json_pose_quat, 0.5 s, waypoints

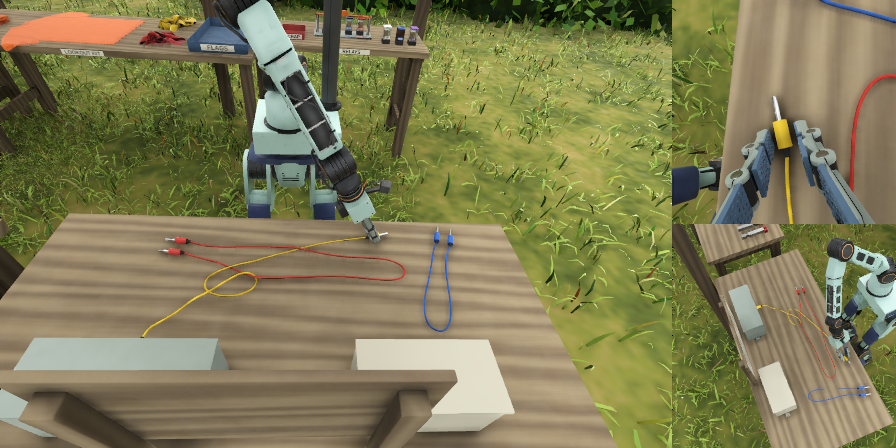R 369 236 30, -11 42 -90, 97 24 -1, 27. Base. Camera 985 44 697, -69 10 -71, 8 99 6
{"arm": {"position": [0.369, 0.236, 0.030], "rotation": [0.175, -0.601, -0.768, -0.133], "gripper": 0.027}, "base": [0.000, 0.000, 0.000]}

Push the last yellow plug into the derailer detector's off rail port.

{"arm": {"position": [0.369, 0.236, 0.025], "rotation": [0.173, -0.602, -0.768, -0.134], "gripper": 0.000}}
